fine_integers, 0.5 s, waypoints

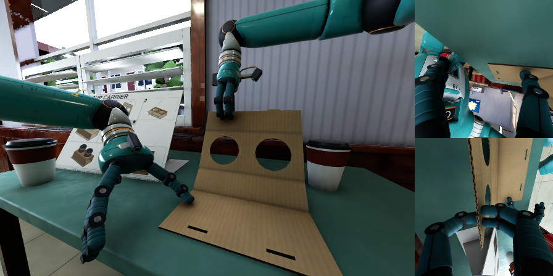R 523 -157 162, -18 11 -98, -81 55 21, 0, tips 0 -13 128, 12 3 128, -12 3 129. L 386 14 26, -64 -44 -63, 65 -75 -13, 126, tips 0 75 145, 12 -74 147, -12 -74 147. Base. Camera 178 -22 169, 96 -23 -14, -23 -97 0
52348,-15728,16174,14116,-26717,-2753,0,0,-1274,12802,1152,274,12811,-1152,295,12850,38570,1421,2552,24868,10034,-12394,12610,0,7498,14535,1151,-7404,14656,-1152,-7404,14655,0,0,0

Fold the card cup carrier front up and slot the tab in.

49306,-13498,16678,14914,-28265,2214,0,0,-28,12094,1152,-556,12351,-1152,-662,12328,38372,1588,1748,25090,10495,-12736,11695,0,7161,14695,1151,-7404,14656,-1152,-7404,14655,-8,27,0
